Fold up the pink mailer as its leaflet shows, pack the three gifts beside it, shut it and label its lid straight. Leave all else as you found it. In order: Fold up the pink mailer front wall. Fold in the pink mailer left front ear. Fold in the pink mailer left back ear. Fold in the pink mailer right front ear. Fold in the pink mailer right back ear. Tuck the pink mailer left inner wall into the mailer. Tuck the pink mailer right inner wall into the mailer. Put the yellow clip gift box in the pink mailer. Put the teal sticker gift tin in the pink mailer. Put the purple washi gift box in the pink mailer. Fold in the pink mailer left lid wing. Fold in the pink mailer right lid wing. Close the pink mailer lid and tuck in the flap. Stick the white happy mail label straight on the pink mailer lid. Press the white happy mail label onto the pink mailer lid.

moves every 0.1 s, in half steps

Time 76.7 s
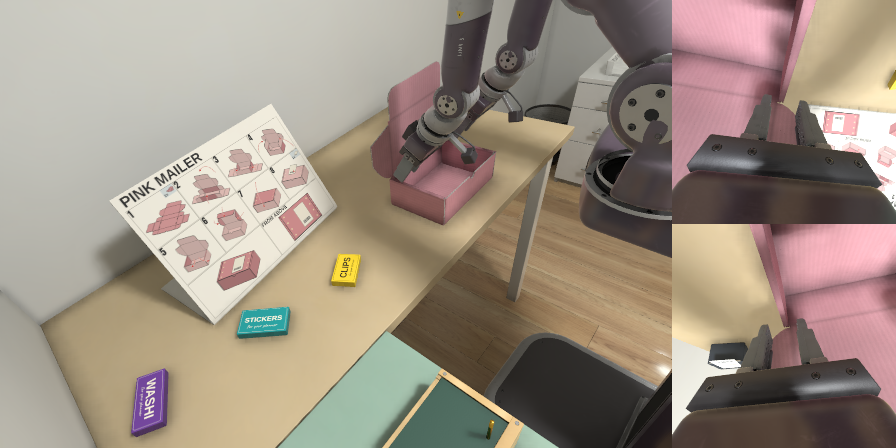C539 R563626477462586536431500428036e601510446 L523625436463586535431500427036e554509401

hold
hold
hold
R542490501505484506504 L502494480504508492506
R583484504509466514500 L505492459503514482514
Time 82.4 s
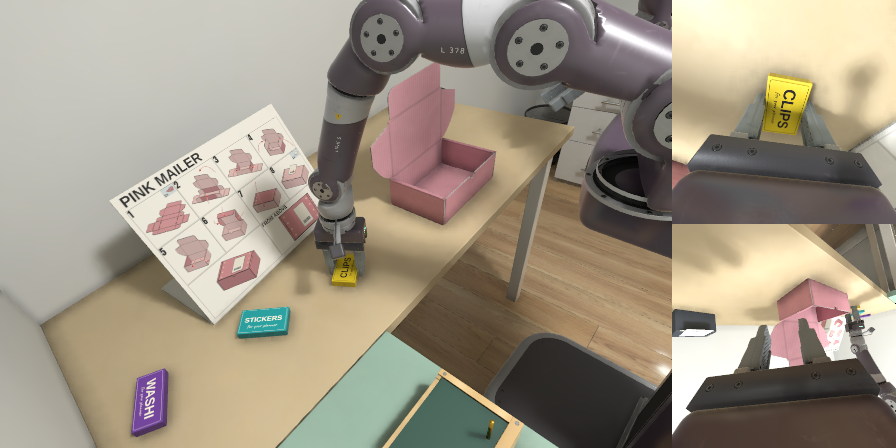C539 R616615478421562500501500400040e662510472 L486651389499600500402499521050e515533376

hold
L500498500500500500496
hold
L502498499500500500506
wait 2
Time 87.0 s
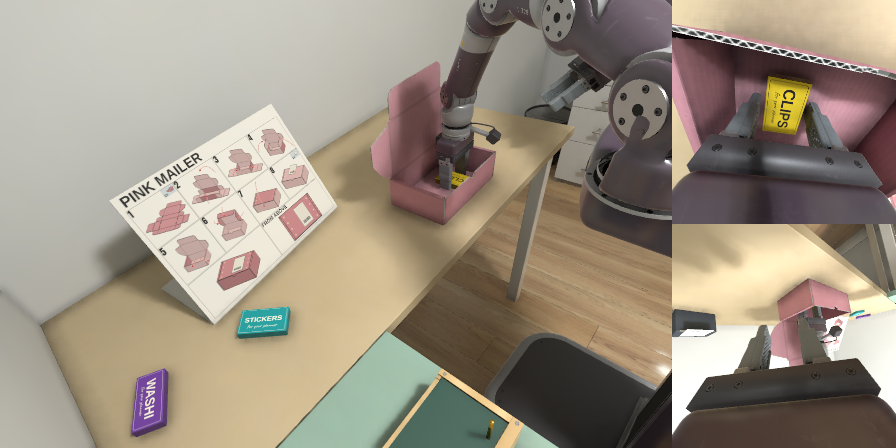C539 R616615478421562500501500400040e662510472 L556649458500600500431500428063e566536420

L500418497
L491390489
L468396464
L443426433498498501500
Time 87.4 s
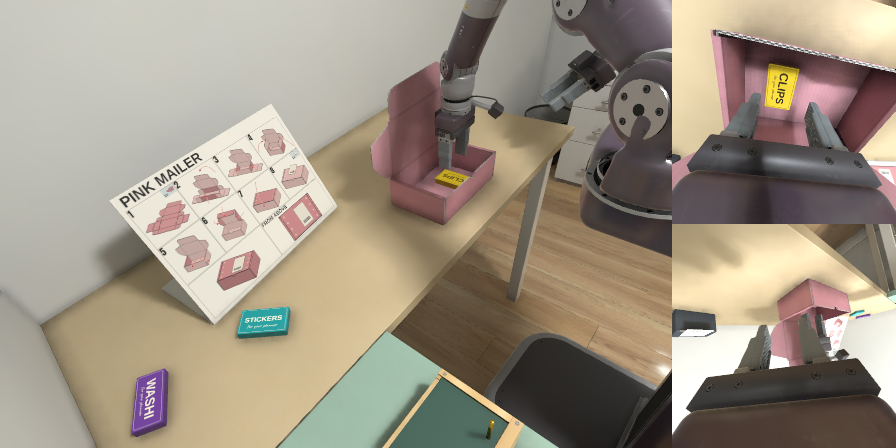C539 R616615478421562500501500400040e662510472 L554631456499600501431500428063e566520414

L422462411498494501500
L412488402500488503500
L408498397501482504500
L407498396501480504500
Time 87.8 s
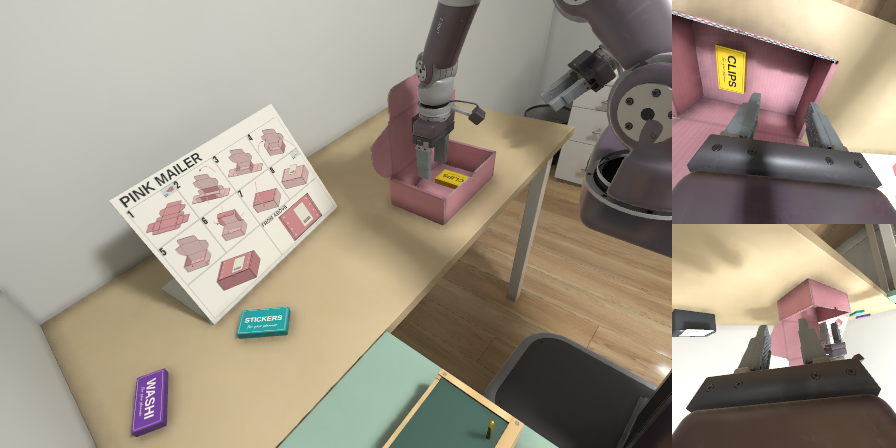C539 R616615478421562500501500400040e662510472 L537627437498600501437500423063e555511404

L408498394501478504500
L405498397499478506531
L402500402499478506500
L395502407501478507500
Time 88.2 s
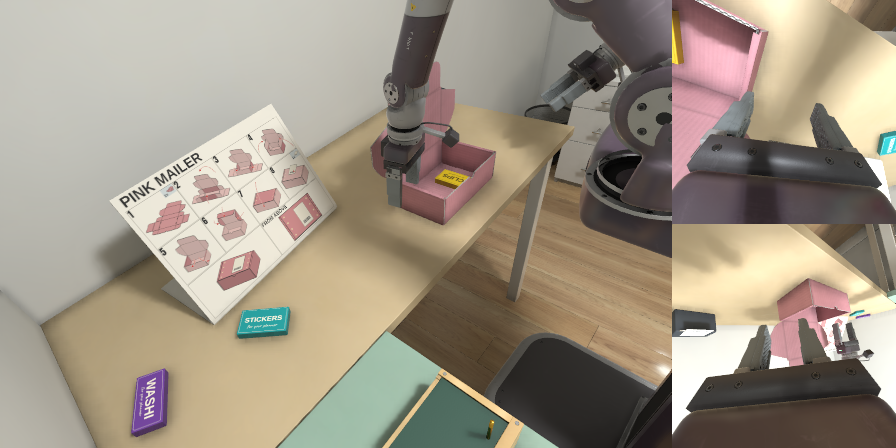C539 R616615478421562500501500400040e662511472 L518626417495600502449499414094e542508392

L392504410501478507500
L391504411501478507500
L391502411502478506500
L391502411502476506500
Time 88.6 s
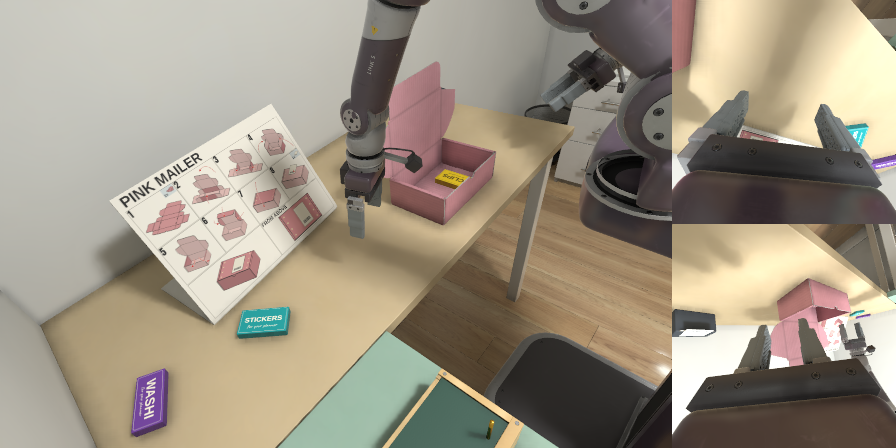C539 R616615478421562500501500400040e662511472 L496627399491600502463499407094e530510380

L392504413501476507500
L392504413501478507500
L392504413501478507500
L391502411499478506500
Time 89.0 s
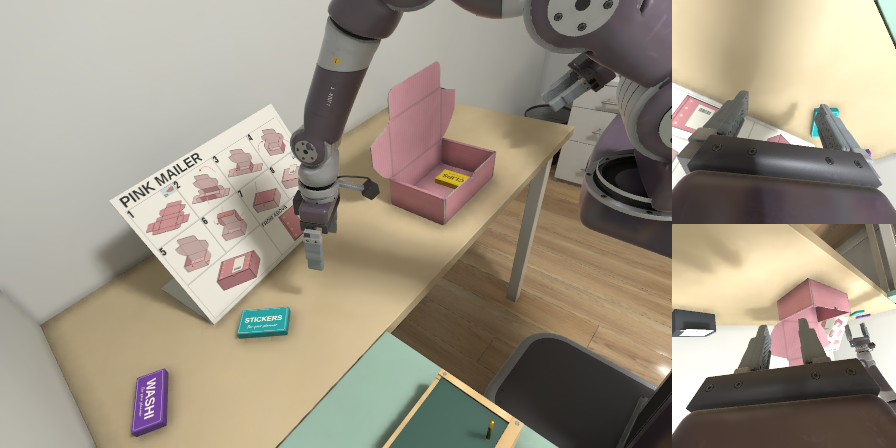C539 R616615478421562500501500400040e662511472 L474628382487599502478499402094e520516368

L392504413499478506500
L392504413501478507500
L392504413502476509500
L407502421502480506500
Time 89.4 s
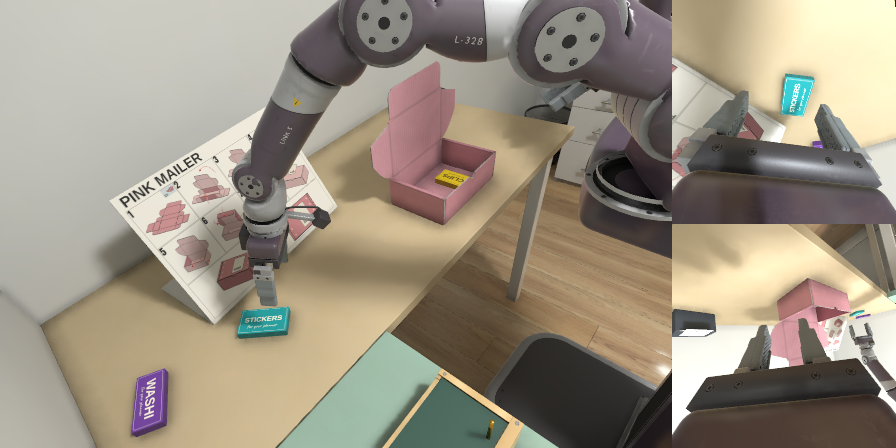C539 R616615478421562500501500400040e662510472 L452629365484599501494500400094e511526356

L445500452501488504500
hold
hold
L503498500
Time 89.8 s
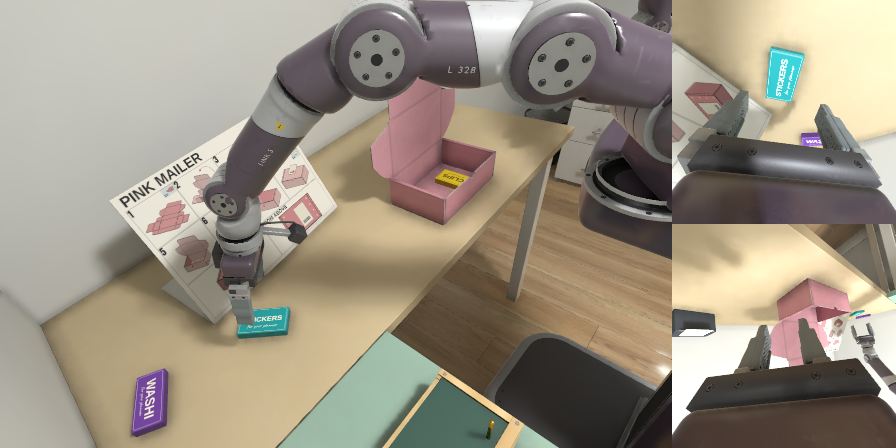C539 R616615478422562500501500400040e662510472 L445629359482598500499500400094e509530353

hold
hold
hold
L500498500
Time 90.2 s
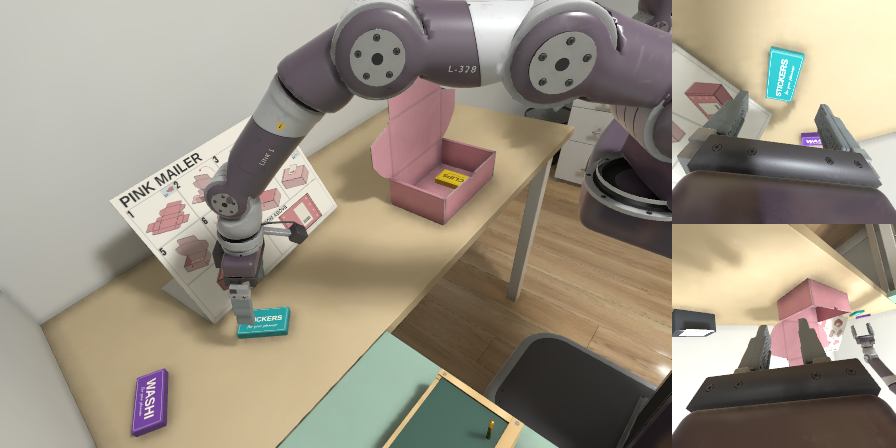C539 R616615478422562500501500400040e662510472 L445629359482598500499500400094e509530353

hold
hold
L501542504500500500496
L501584507499502498500
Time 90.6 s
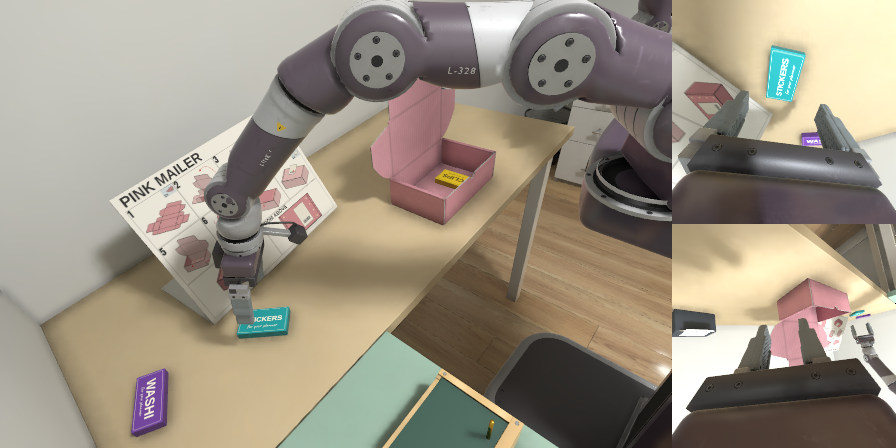C539 R616615478421562500501500400040e662510472 L444632359482598500499500400090e508533353

L502594506500502497496
L500574500
L503550497501500502496
L504532499
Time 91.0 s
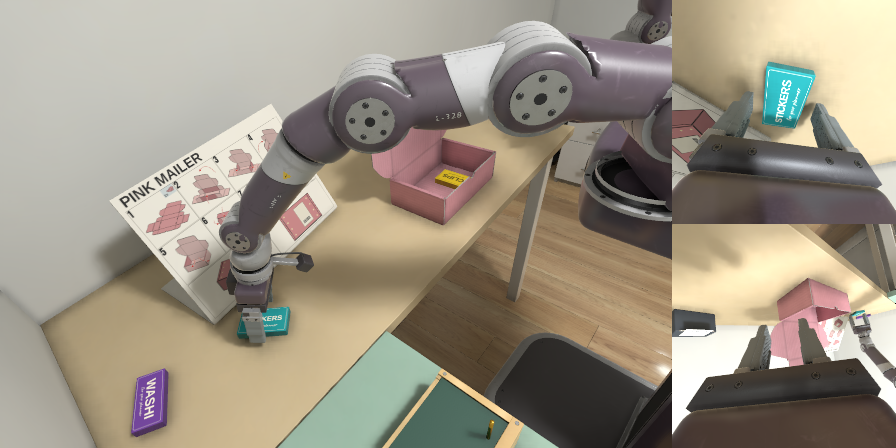C539 R616615478422562500501500400040e662510472 L444648360484599500498500400082e506547354

L503516500500500503496
hold
L502500499500500500496
hold
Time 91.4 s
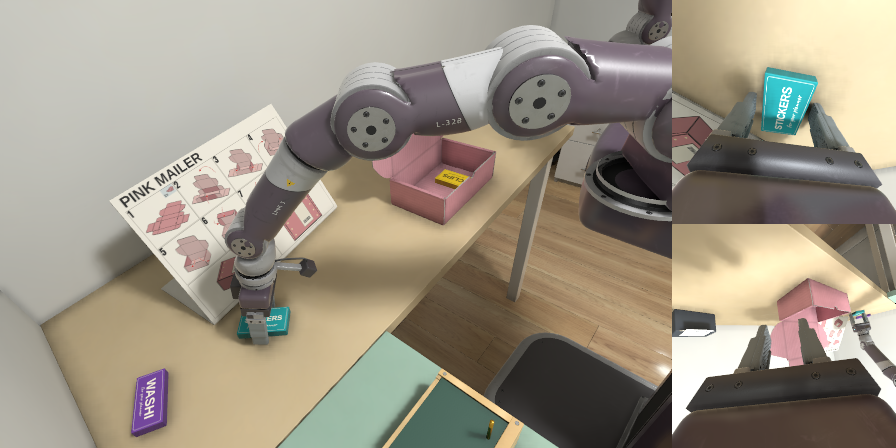C539 R616615478422562500501500400040e662510472 L444650360483598500498500400074e506549354

L502496499500500500496
hold
L502498499500500500496
hold
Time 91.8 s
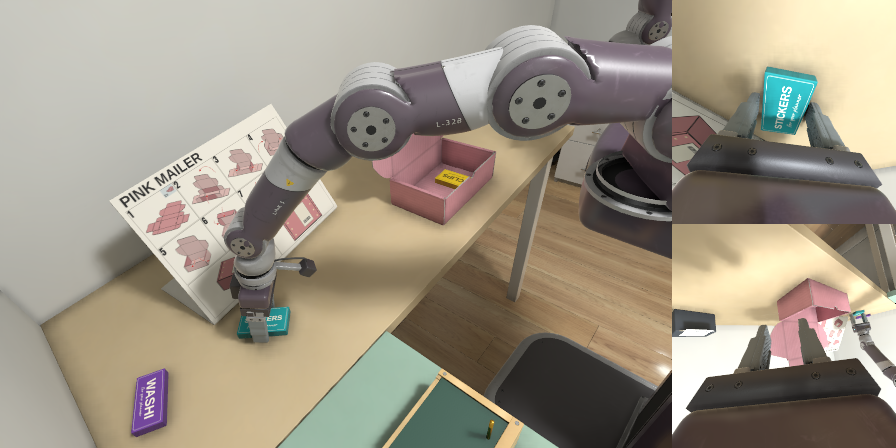C539 R616615478422562500501500400040e662510472 L444650360483599500498500400066e506549354

L502498499500500500496
hold
L503498500500500500496
hold
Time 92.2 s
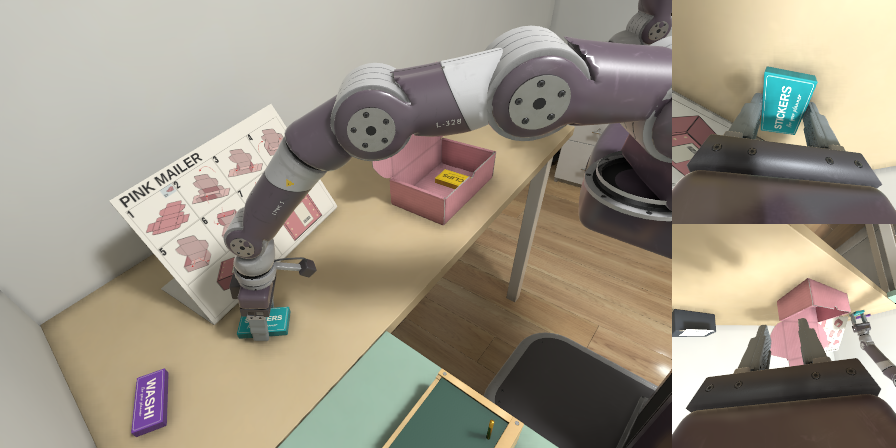C539 R616615478422562500501500400040e662510472 L444650360483599500498500400058e506549354

L502498499500500500496
hold
L502498499500500500496
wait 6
L502496499
hold
hold
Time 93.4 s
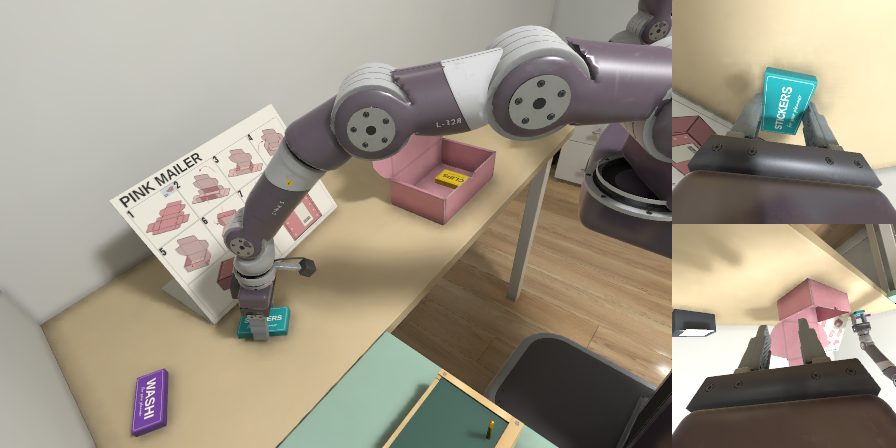C539 R616615478422562500501500400040e662510472 L444650360483599500498500400056e506549354

hold
L502484499
L504464502
L515428511
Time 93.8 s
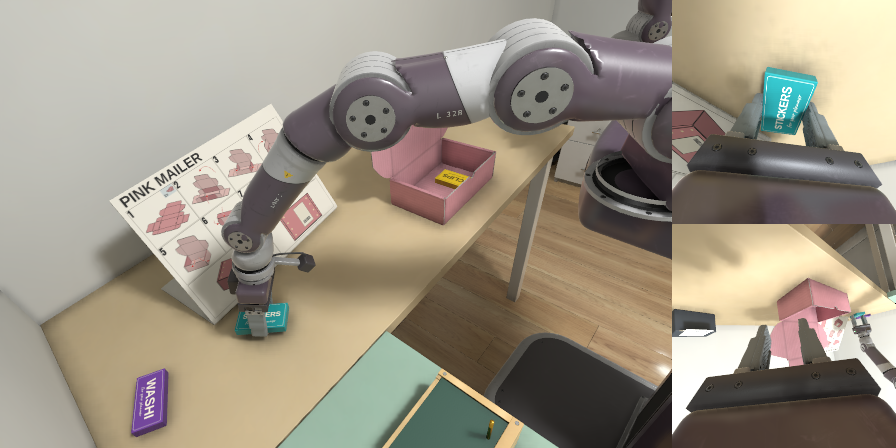C539 R616615478422562500501500400040e662510472 L445646360483599500498500400056e506546354

L531400521500502500500
L550396536500510500500
L567412551500518500500
L583448564500524497500
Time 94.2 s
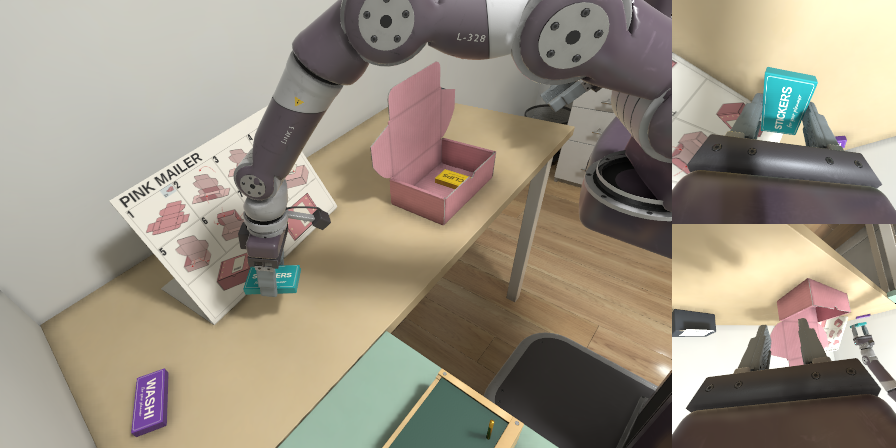C539 R616615478421562500501500400040e662511472 L456627369481598502490500401056e513524358

L595478572500524497500
L602496577500524497500
L603498578502524499500
L606498579502526499500
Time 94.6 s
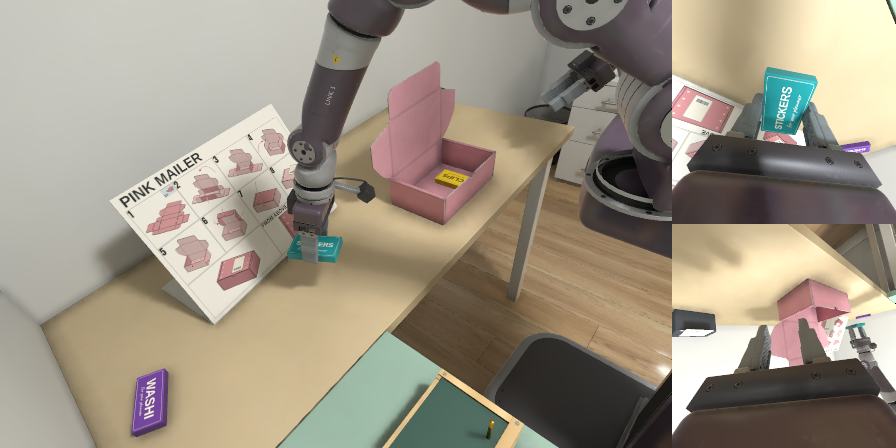C539 R616615478422562500501500400040e662511472 L476626384483598505473500404056e521514367

L606498579502526499500
L605498577500524497500
L605498577500524497500
L605500577502524499500
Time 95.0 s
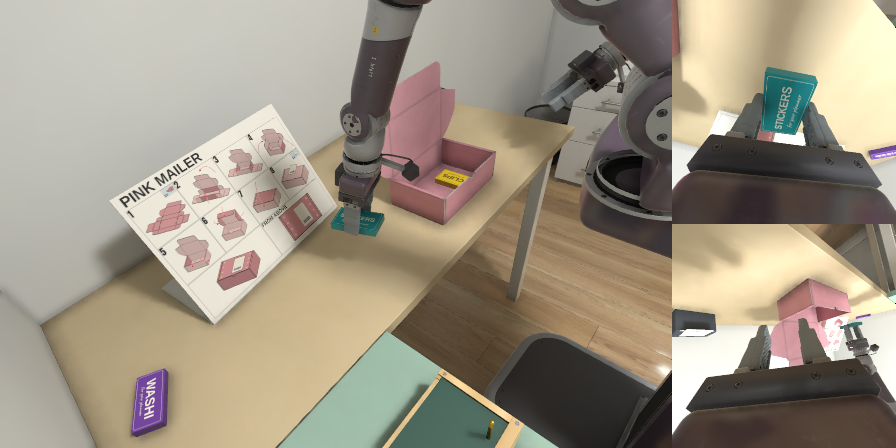C539 R616615478422562500501500400040e662510472 L497626400484598507457499410056e531509378

Re499500498 L604500580502524499500e549484560
L606498579502524499500e554490559
L604500580502526499500e563494557
L601502585502526499500e563502555
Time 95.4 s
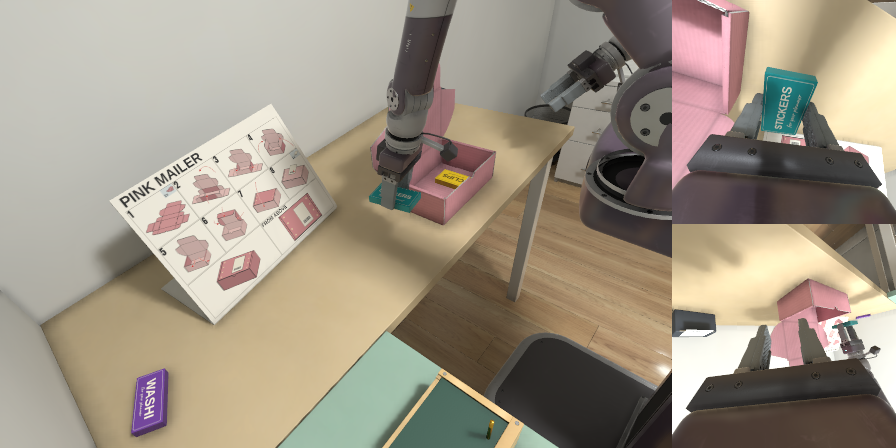C539 R616615478422562500501500400040e662511471 L518626417485598510442499419056e543506389

L593500592502524499500e560506557
L587500597502520499500
L581506599502516499500
L572528588502510499500
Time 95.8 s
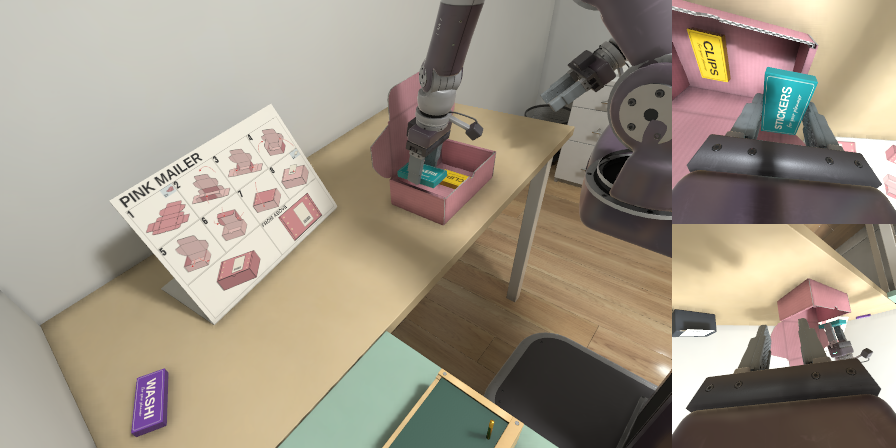C539 R616615478422562500500500400040e662511471 L534627437487598511432499427056e555509400

L560556573
L537590542
L516608516
L504588499
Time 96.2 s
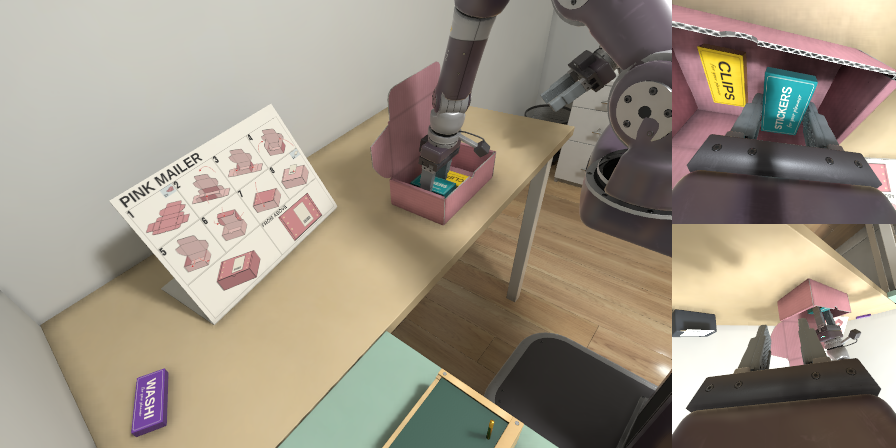C539 R616615478421562500500500400040e662510471 L540642445487599511431499428056e559524410

L500552497
L500520497
L500506497
hold
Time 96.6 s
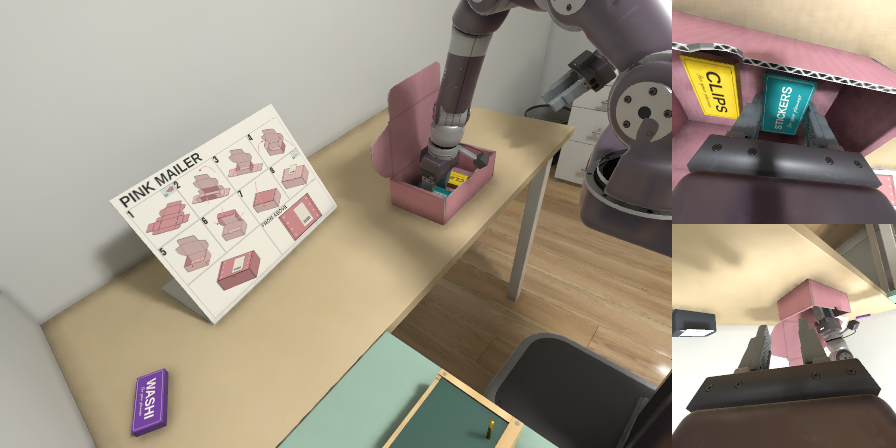C539 R616615478421562500501500400040e662511471 L540650445487598512431500428056e559530411

hold
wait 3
L499498496
hold
hold
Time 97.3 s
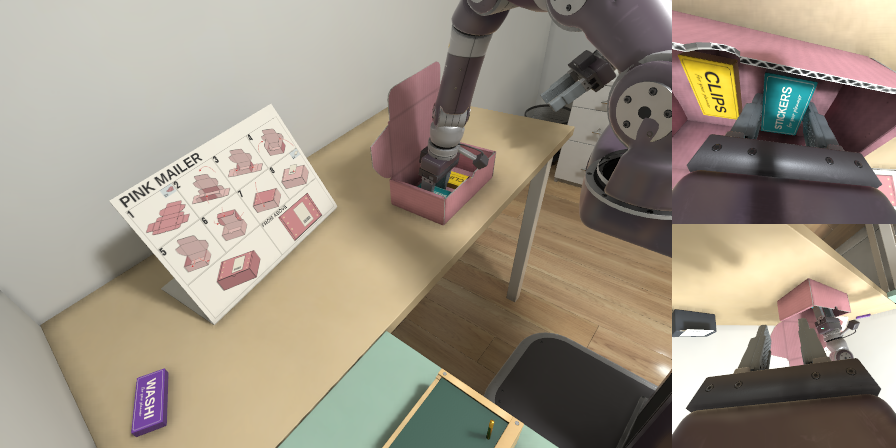C539 R616615478421562500501500400040e662511471 L540650444487598512431500428056e558530411

hold
L500500497500500500490
L500500497500500500514
hold
hold
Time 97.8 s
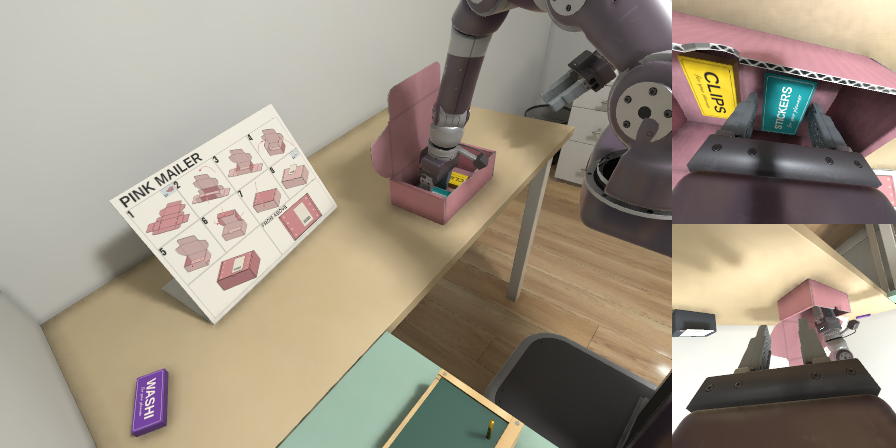C539 R616615478421562500501500400040e662511471 L540650444487599512431500428070e558530412

hold
L499496498
L499486498
L500466497
L502428496
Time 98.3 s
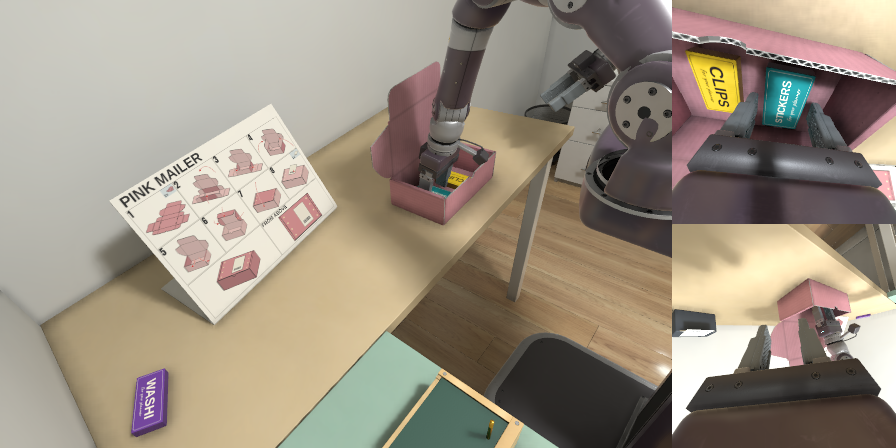C539 R616615478421562500501500400040e662511471 L540645444487599512431500428070e558528411

L501394492
L489392468
L472412440
L452450413499502498500
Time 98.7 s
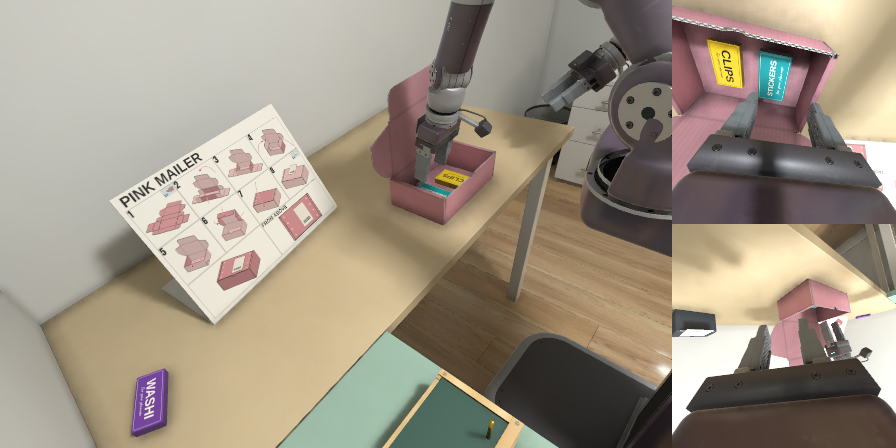C539 R616615478421562500501500400040e662511471 L537625436487598513431500428070e559510402

L439480395497504497500
L435498386496508498500
L435500386493510498500
L436498384493510498500
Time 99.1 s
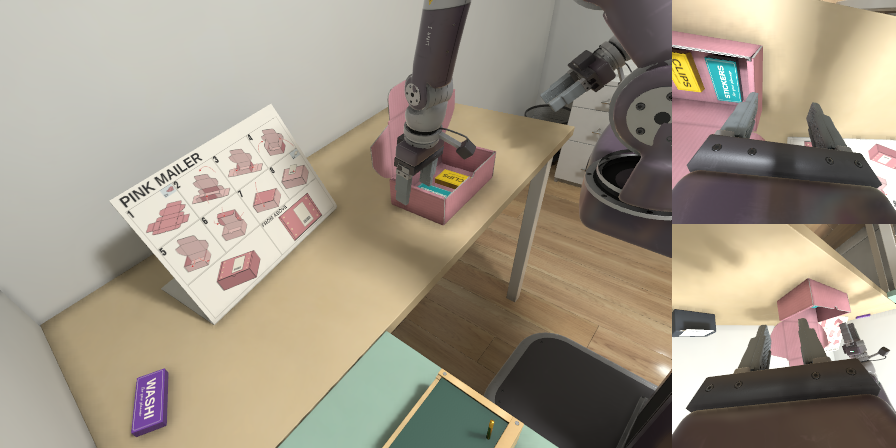C539 R616615478421562500501500400040e662511471 L524625414490599510427500432070e547504391

L435498383495508497525
L434500381496508498500
L434500378496510498500
L440502376495510497500
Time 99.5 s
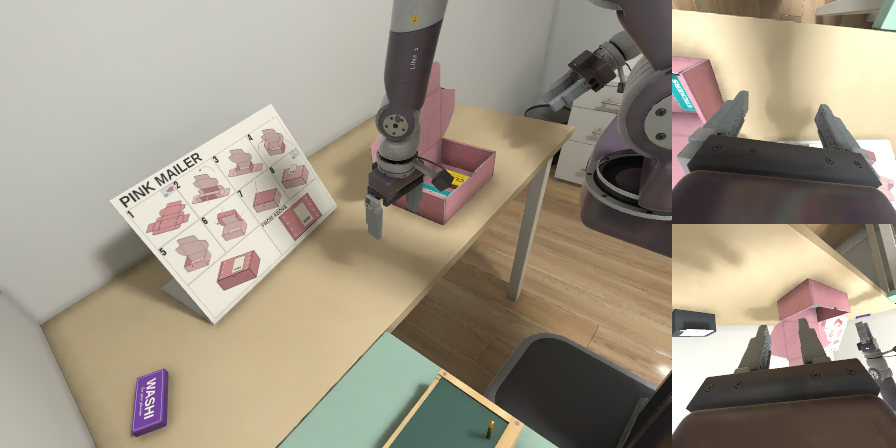C539 R616615478421562500501500400040e662511471 L511624391493599509422500437094e537503376

L441504378493510498500
L439504379493508498500
L439502379493508498500
L439502379493510498500
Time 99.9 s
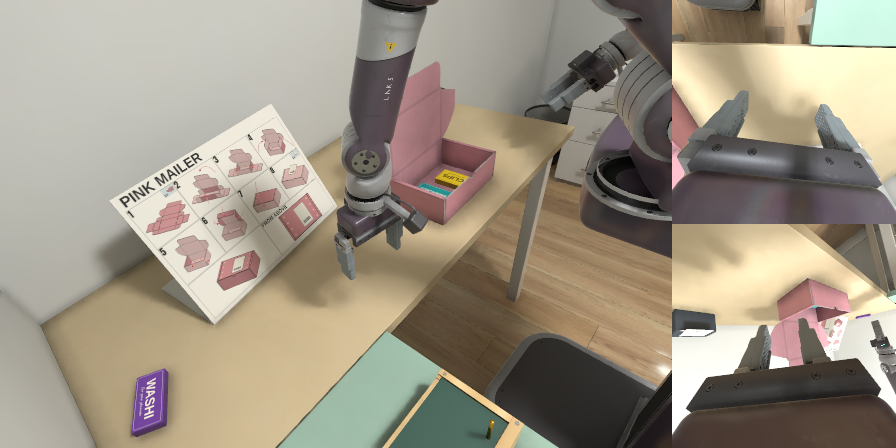C539 R616615478421562500501500400040e662511471 L500625370495600507419500441094e529504359

L442502379493510498500
L441502380494510499500
L441502380494508499500
L439502382493508498500
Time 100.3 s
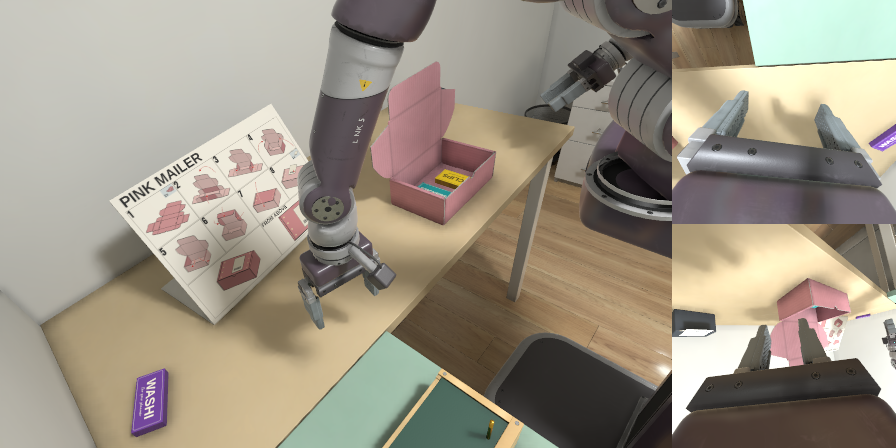C539 R616615478421562500501500400040e662511471 L486625343498600504415500448094e523508344

L442502382493510498500
L442500382493510498500
L446500389493508498500
L464500428496506498500
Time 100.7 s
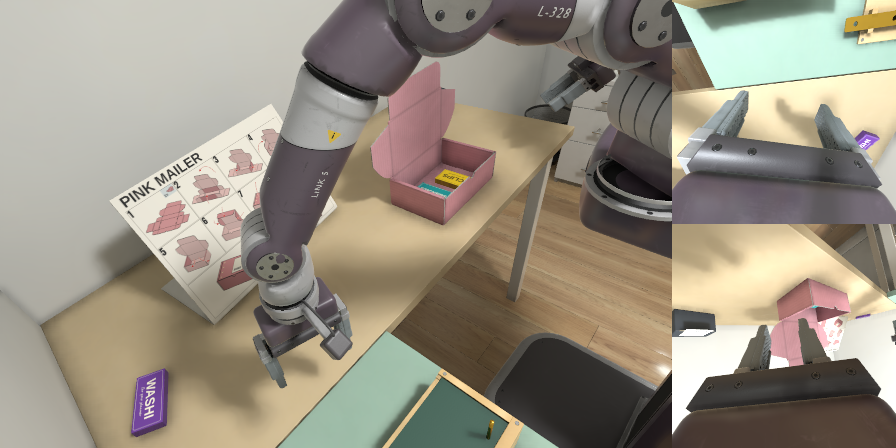C539 R616615478421562500501500400040e662511471 L475625321500600501411501454094e518515331

L487500469
hold
hold
hold
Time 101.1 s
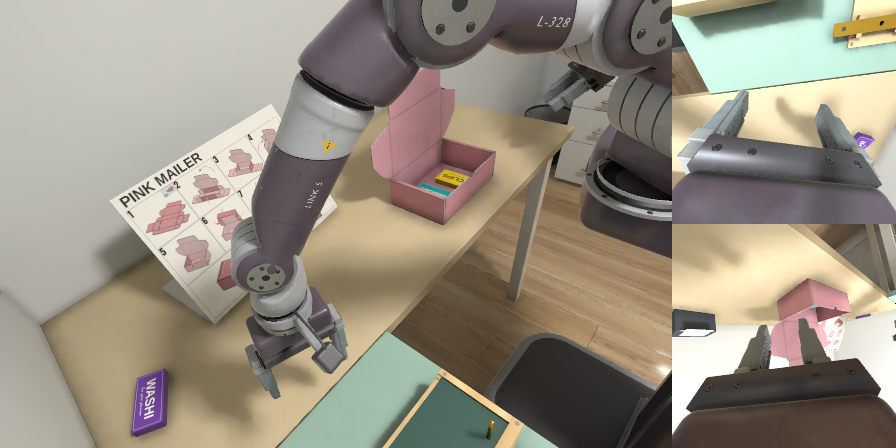C539 R616615478422562500501500400040e662511471 L474625319500600500411500454094e518517329

hold
hold
L503500500
hold
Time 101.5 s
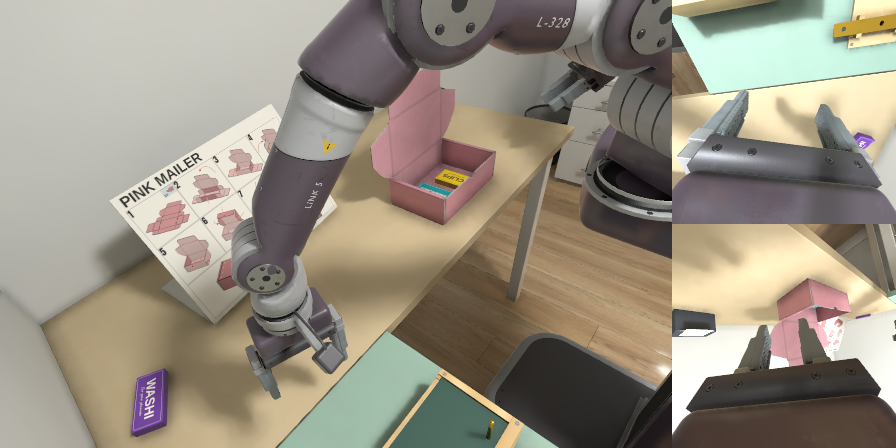C539 R616615478422562500501500400040e662511471 L474626319500600500411500454094e518517330

hold
hold
B502503498
B507511494
L500498500 B515522488
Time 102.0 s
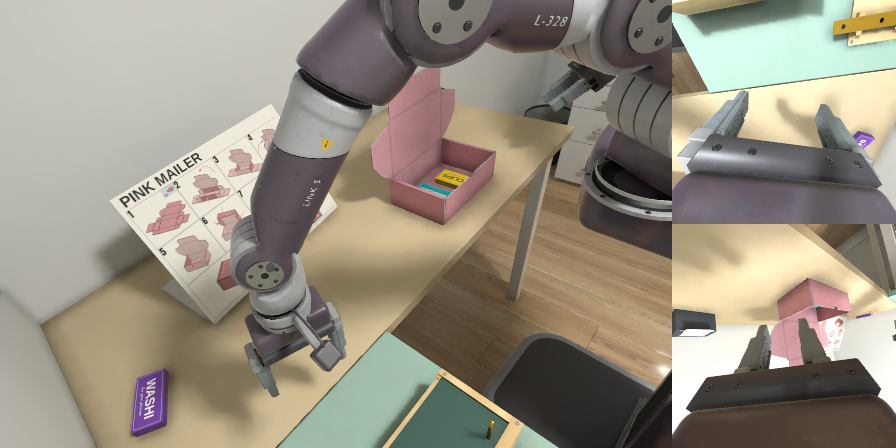C539 R615615478421562500500500400040e660511471 L473625320500600500411500455094e515517330

B523534482
B530543477
B535550474
B537552473
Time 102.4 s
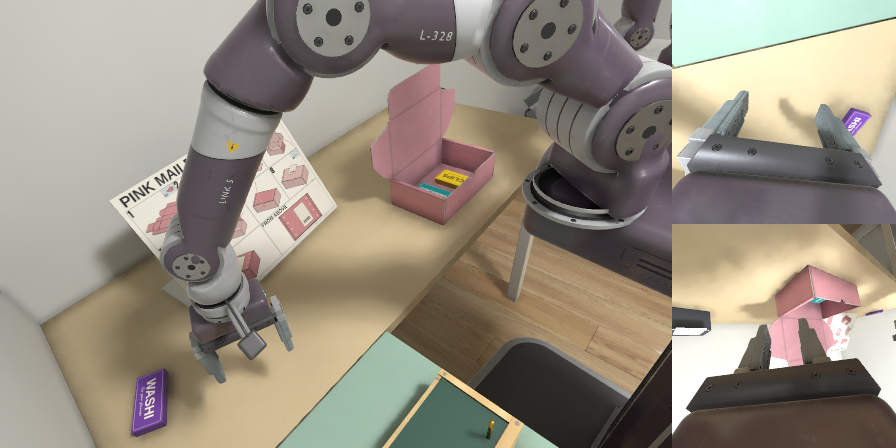C539 R602615475422562505494500400040e647511466 L450626327500600500408500460094e494517334

B536552473
B534548474
B529542477
B523533482
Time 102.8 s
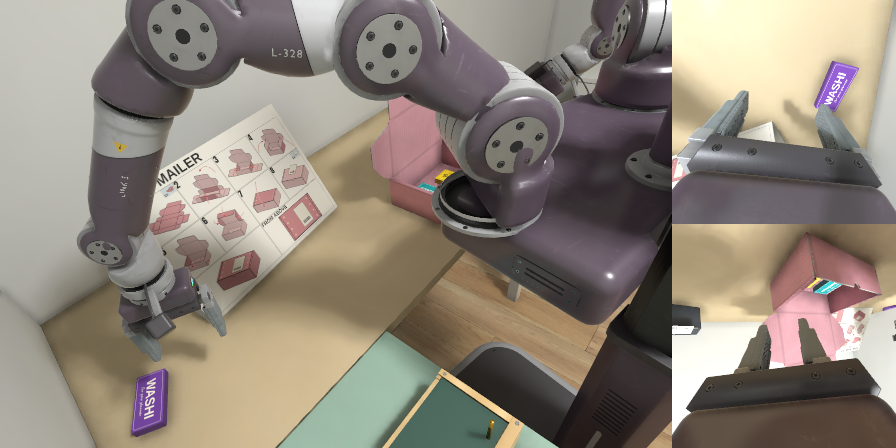C539 R585615474422562511486500401040e630511461 L422626337501600500405501467094e467516341

B515522488
B507511494
hold
hold
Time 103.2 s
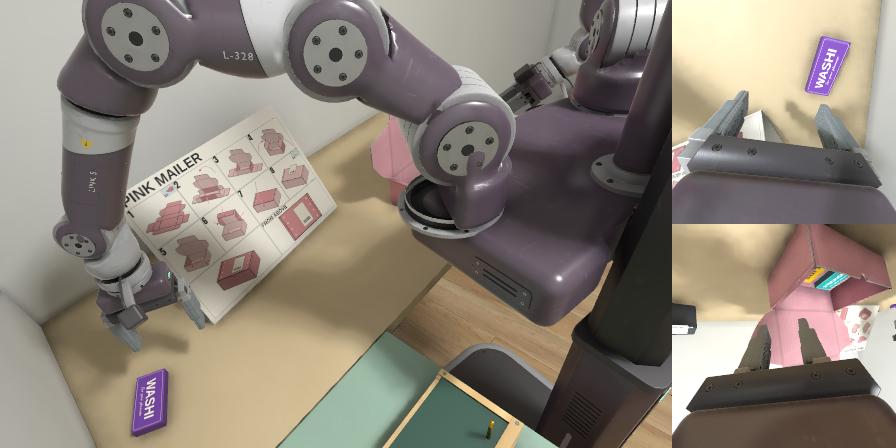C539 R581615473423562513484500401040e625511459 L415626341500600500405500470094e460516343

hold
hold
hold
hold
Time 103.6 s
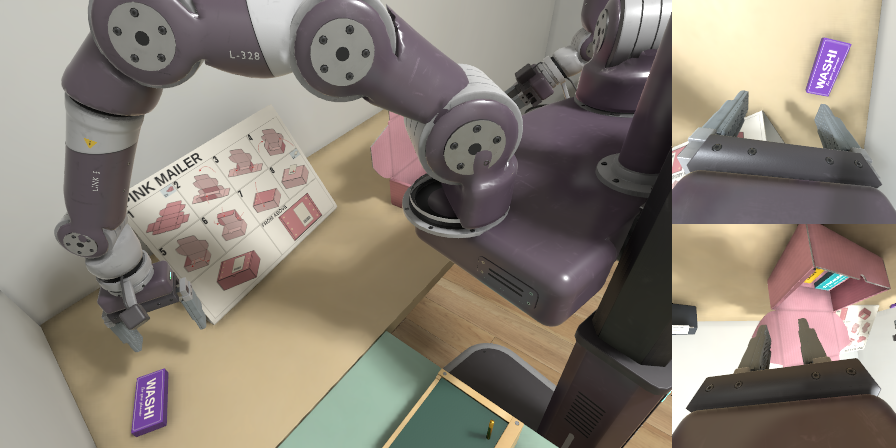C539 R581615473423562513484500401040e625511459 L415626341500600500405500469094e460516343

hold
hold
L484516478500500500496
L465538458
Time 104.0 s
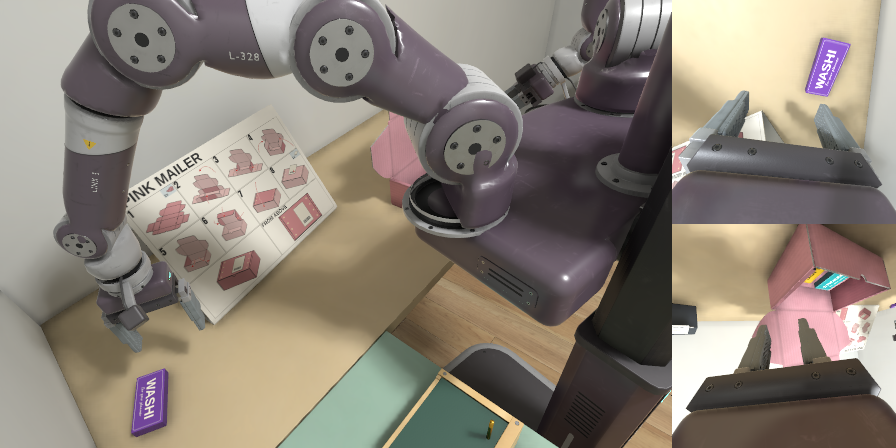C539 R581615473422562513484500401040e625511459 L414626339500600500405500469090e459518343

L454550449500500500496
L454548449
L456546451500502503496
L459548453
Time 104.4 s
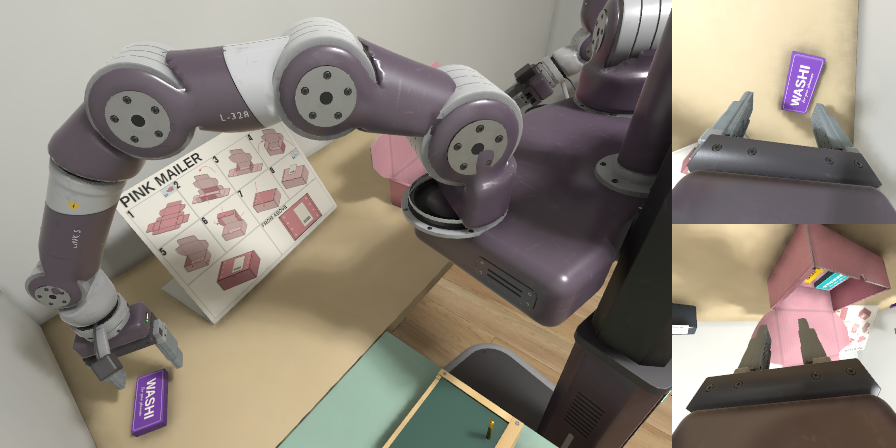C539 R581615473423562513484500401040e625511459 L404637329501600500405501470082e453532336

L474556469500500503496
L491562486499500502500
L498550499499500502496
L502534501
